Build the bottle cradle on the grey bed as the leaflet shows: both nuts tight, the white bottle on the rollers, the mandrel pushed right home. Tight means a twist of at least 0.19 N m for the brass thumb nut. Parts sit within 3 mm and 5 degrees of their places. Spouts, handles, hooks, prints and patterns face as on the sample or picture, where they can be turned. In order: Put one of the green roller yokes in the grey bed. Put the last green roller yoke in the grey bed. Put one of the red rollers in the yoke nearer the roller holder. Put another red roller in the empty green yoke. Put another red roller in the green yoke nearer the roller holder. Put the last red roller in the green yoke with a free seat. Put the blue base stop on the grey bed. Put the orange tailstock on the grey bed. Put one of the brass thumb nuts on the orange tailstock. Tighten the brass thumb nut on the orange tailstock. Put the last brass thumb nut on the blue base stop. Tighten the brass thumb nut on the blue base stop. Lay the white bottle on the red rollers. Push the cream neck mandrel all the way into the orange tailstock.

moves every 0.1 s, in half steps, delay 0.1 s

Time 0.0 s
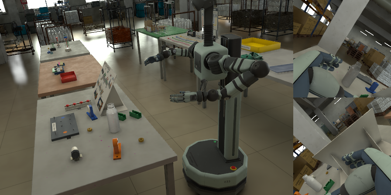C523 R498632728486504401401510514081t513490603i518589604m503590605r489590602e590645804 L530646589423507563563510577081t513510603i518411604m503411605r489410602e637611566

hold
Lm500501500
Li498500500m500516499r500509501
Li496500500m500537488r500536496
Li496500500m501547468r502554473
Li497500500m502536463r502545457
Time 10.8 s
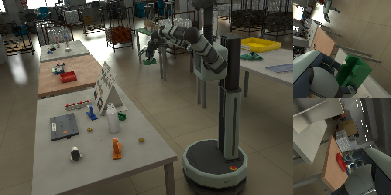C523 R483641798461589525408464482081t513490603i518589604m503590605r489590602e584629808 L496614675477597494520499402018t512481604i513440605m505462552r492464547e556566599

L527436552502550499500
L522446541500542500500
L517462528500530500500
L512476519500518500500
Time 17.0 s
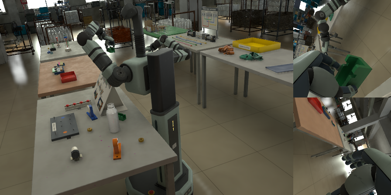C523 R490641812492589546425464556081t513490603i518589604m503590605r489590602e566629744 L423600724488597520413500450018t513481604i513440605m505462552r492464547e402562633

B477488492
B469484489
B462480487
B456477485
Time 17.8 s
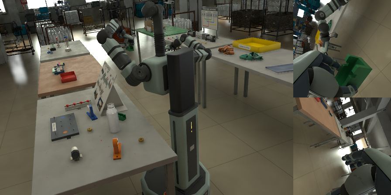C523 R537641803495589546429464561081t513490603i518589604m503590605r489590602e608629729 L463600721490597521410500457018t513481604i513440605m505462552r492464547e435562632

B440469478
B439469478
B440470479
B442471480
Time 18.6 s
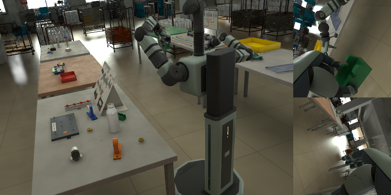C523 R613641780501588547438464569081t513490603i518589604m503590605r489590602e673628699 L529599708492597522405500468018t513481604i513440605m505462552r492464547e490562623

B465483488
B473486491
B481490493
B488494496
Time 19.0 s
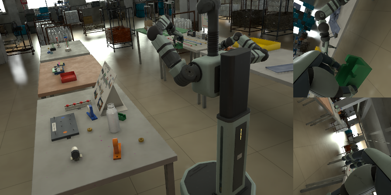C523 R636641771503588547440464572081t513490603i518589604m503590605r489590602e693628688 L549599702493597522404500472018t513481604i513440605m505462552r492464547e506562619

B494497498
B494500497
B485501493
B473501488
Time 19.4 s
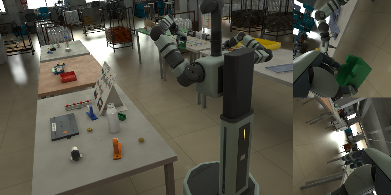C523 R640641769504589546441464573081t513490603i518589604m503590605r489590602e697628684 L553600701494597522404500473018t513481604i513440605m505462552r492464547e510562618

B462501484
B453502480
B446503477
B441503475
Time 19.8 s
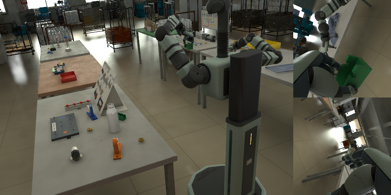C523 R657641753506589546445464575081t513490603i518589604m503590605r489590602e709629666 L567599690494597523403500478018t513481604i513440605m505462552r492464547e520562609

B437503473
B435503472
B435504472
B437504473
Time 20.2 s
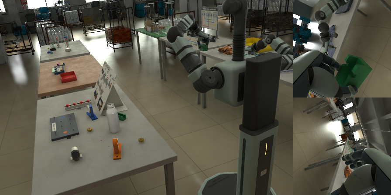C523 R683641725510589545451464580081t513490603i518589604m503590605r489590602e729629634 L588600669497597523401500486018t513481604i513440605m505462552r492464547e535562592

B440503474
B446503476
B453503479
B461502483
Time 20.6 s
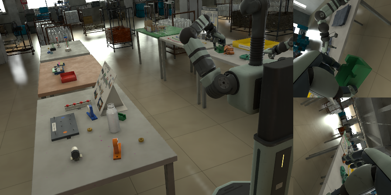C523 R707641695513588545458464583081t513490603i518589604m503590605r489590602e744628601 L607599646498597523400500494018t513481604i513440605m505462552r492464547e548562575

B470501487
B481500492
Lt500484496 B491500496
B495502498
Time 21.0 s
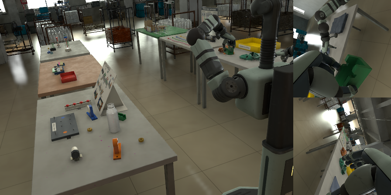C523 R718641678515588544461464585081t513490603i518589604m503590605r489590602e752628583 L617599634499597523400500498018t513481604i513440605m505462552r492464547e554562565

B490507495
B481513491
B472518487
B464523483
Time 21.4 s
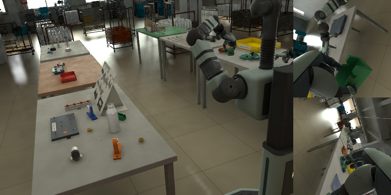C523 R719642674516589543462465586081t513490603i518589604m503590605r489590602e752628575 L617601632500597522400500499018t512481604i513440605m505462552r492464547e554562561

B457527480
B452530477
B449533475
B446535474
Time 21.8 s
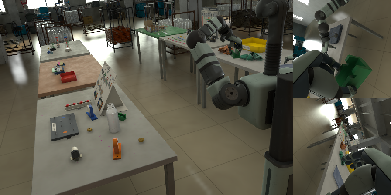C523 R724641645518588543468464588081t513490603i518589604m503590605r489590602e750629547 L619599609501597523400500505018t512481604i513440605m505462552r492464547e551562545

B445536474
B445536473
B447535474
Lt503484497 B450533476
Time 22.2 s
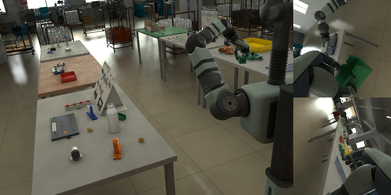C523 R726641610522588541475464590081t513490603i518589604m503590605r489590602e744629510 L619599582503597523401500514018t512481604i513440605m505462552r492464547e546562524

B454530478
B459526480
B466522483
B473517487
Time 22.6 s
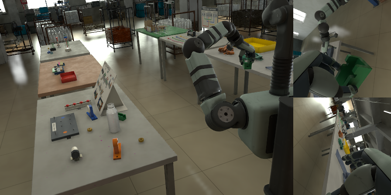C523 R726641579525588540481464591081t513490603i518589604m503590605r489590602e737628478 L617600559505597523402500521018t513481605i513440605m505462552r492464547e541562506

Lt500484496 B482511492
B490506496
hold
B499503499
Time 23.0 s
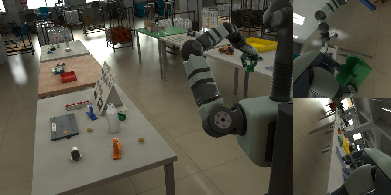C523 R725641566526588539484464592081t513490603i518589604m503590605r489590602e734628465 L616599549505597523403500523018t513481605i513440605m505462552r492464547e539562499

B497507499
B495512498
B493516497
B491520496
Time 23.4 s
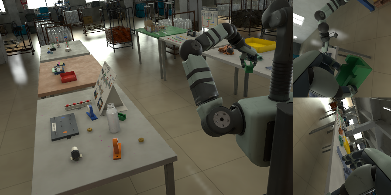C523 R724642565526589538484465592081t513490603i518589604m503590605r489590602e731628463 L614600549505597522403500524018t513481605i513440605m505462552r492464547e536562497

B489523496
B488526495
B487530494
B486533493
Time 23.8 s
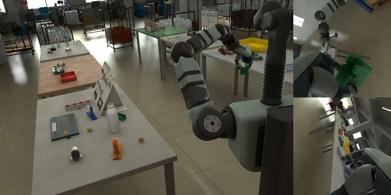C523 R716641558526589538486464592081t513490603i518589604m503590605r489590602e722628456 L606600543506597522403500525018t513481605i513440605m505462552r492464547e527562493

B484537493
B482540493
B481543492
B480546491
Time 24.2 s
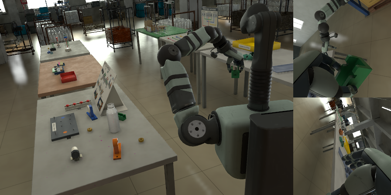C523 R703641547527589538488464593081t513490603i518589604m503590605r489590602e707628445 L593600534506597522404500527018t513481605i513440605m505462552r492464547e513562486

B478549491
B477551490
B476554490
B475556489
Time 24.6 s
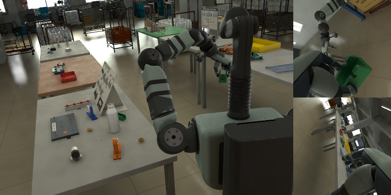C523 R685641532528589537490464593081t513490603i518589604m503590605r489590602e687628430 L575600523507597522405500530018t513481605i513440605m505462552r492464547e494562477

B474558489
B474560488
B473562488
B472563488
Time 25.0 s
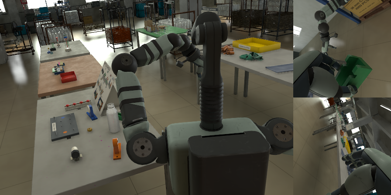C523 R664641515529589536493464593081t513490603i518589604m503590605r489590602e662628414 L553600510507597522406500533018t513481605i513440605m505462552r492464547e471562467

B472565488
B471566487
B471567487
B471567488
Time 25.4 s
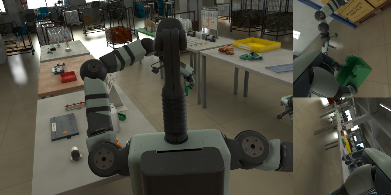C523 R639641498531589535497464593081t513490603i518589604m503590605r489590602e633628396 L529600497508597522407500537018t513481605i513440605m505462552r492464547e444562456

B471568488
B470568487
B470568487
B470568487
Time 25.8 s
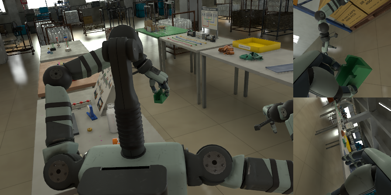C523 R613641481532589534501464593081t513490603i518589604m503590605r489590602e603628379 L502600484509597521409500540018t513481605i513440605m505462552r492464547e416562447

B470567487
B471566487
B472565488
B472565488
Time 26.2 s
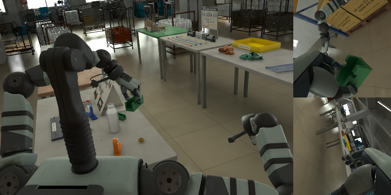C523 R586641464534588532504464593081t513490603i518589604m503590605r489590602e572628363 L475600471510597521410500544018t513481605i513440605m505462552r492464547e388562438

B472563488
B473561488
B474560488
B475559489
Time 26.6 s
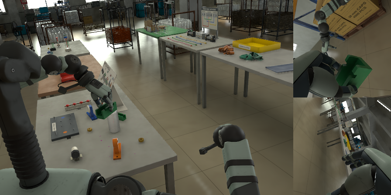C523 R560641450535588531508464593081t513490603i518589604m503590605r489590602e542628350 L450600462511597520412500547018t513481605i513440605m505462552r492464547e362562432

B475556490
B476553490
B478550490
B479548491
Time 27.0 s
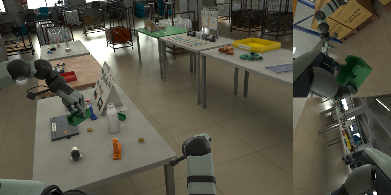C523 R536641438536589530511464593081t513490603i518589604m503590605r489590602e515628338 L426600453512597520413500550018t513481605i513440605m505462552r492464547e338562426

B480545491
B481542492
B483539493
B484536493
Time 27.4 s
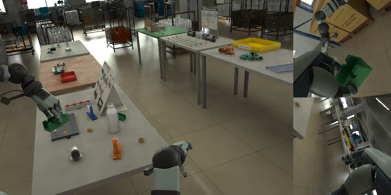C523 R517641429536589529514464592081t513490603i518589604m503590605r489590602e493629330 L408600447512597520415500553018t513481605i513440605m505462552r492464547e318562423

B486533493
B487529494
B489525495
B490521496
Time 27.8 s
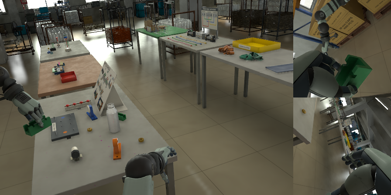C523 R503641423537588528515464592081t513490603i518589604m503590605r489590602e477629324 L394600443512597520416500554018t513481605i513440605m505462552r492464547e304562420

B492518497
B493514498
B495510498
B497507498
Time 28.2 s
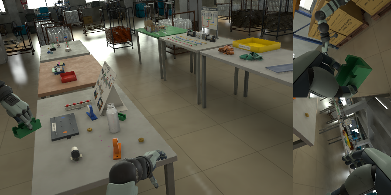C523 R495641419537589528516464592081t513490603i518589604m503590605r489590602e468629321 L386600441513597519417500555018t513481605i513440605m505462552r492464547e296562419

hold
B501504498
B503511496
B505521491
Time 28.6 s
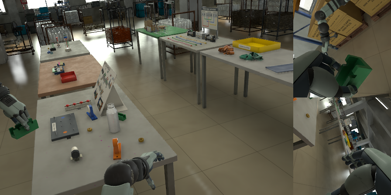C523 R493641418537589528517464592081t513490603i518589604m503590605r489590602e465628320 L385600440513597519417500556018t513481605i513440605m505462552r492464547e294562419

B507530487
B508539484
B510546481
B512552478
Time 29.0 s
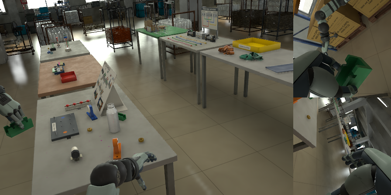C523 R484641419538589526520464591081t513490603i518589604m503590605r489590602e453628322 L377600445513597519419500558018t513481605i513440605m505462552r492464547e284562427

B513557475
B514561473
B515564472
B516565472
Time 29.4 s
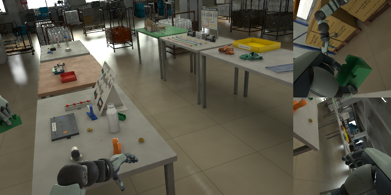C523 R467641419540589523527464589081t513490603i518589604m503590605r489590602e429628325 L362600453515597518424500565018t513481605i513440605m505462552r492464547e269562442

B516566472
B516565472
B515563473
B514560474
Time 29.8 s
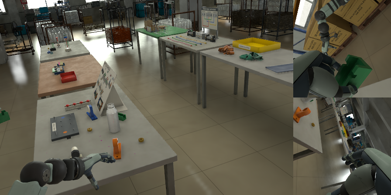C523 R447641423542588520535464587081t513490603i518589604m503590605r489590602e401628332 L345600466516597516429500571018t513481605i513440605m505462552r492464547e252562463

B512555476
B511549479
B510543481
B508536484
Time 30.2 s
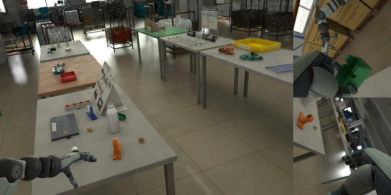C523 R430641426544589516541464584081t513490603i518589604m503590605r489590602e377629339 L331600477518597515435500576018t513481605i513440605m505462552r492464547e239562481

B506528488
B504519492
B502509496
B502503499
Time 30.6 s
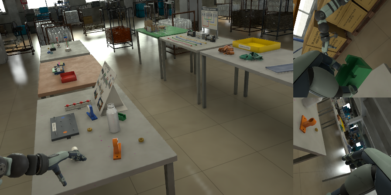C523 R421641429544588514544464582081t513490603i518589604m503590605r489590602e365629344 L324600483518597514438500578018t513481605i513440605m505462552r492464547e232562490

B505503499
B510508496
B516513494
B522517493
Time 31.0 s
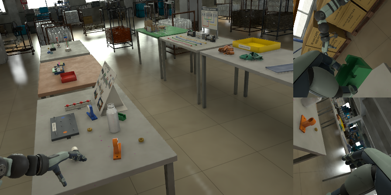C523 R422641429544589515545464582081t513490603i518589604m503590605r489590602e364628346 L326599484518597515439499579018t513481605i513440605m505462552r492464547e232562494

B527520492
B531524490
B535527488
B539530487
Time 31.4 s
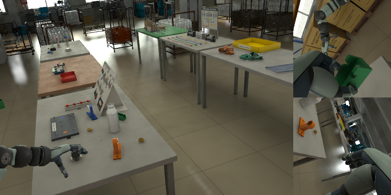C523 R420641441545588513547464581081t513490603i518589604m503590605r489590602e361628358 L326600498519597514441500580018t513481605i513440605m505462552r492464547e233562509

B543533486
B547536485
B550538484
B552539483
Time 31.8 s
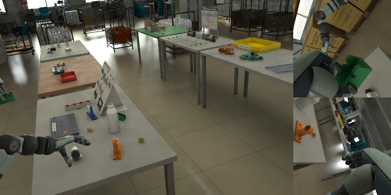C523 R420641456545589511550464579081t513490603i518589604m503590605r489590602e357628377 L328600518519597513444500583018t513481605i513440605m505462552r492464547e236562533

B554541482
B555542482
B556543482
B557543482
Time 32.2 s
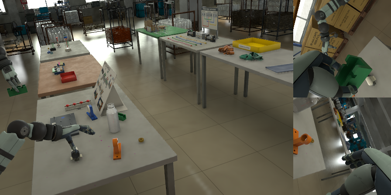C523 R420641477546589509555464576081t513490603i518589604m503590605r489590602e353628401 L332600544520597512449500586018t513481605i513440605m505462552r492464547e240562564

B557542482
B556542482
B555541482
B553540482
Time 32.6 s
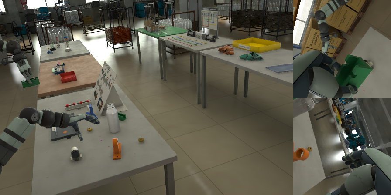C523 R422641500546589506559464573081t513490603i518589604m503590605r489590602e350628426 L337600571520597511454500589018t513481605i513440605m505462552r492464547e247562595

B550538483
B547536485
B544533486
B541531487
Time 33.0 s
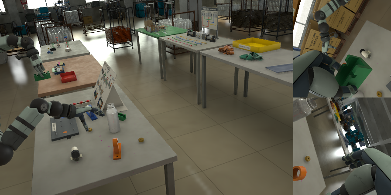C523 R424641519546589504563464569081t513490603i518589604m503590605r489590602e349629450 L343600595521597510458500591018t513481605i513440605m505462552r492464547e255562624

B537528488
B532525489
B527521491
B523518492
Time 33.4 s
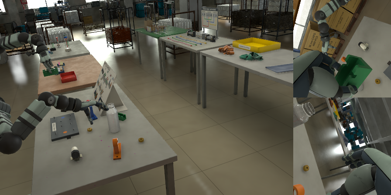C523 R427641533546589502565464567081t513490603i518589604m503590605r489590602e349629467 L349600612521597509462500592018t513481605i513440605m505462552r492464547e262562644

B518514494
B512509496
B507505498
hold
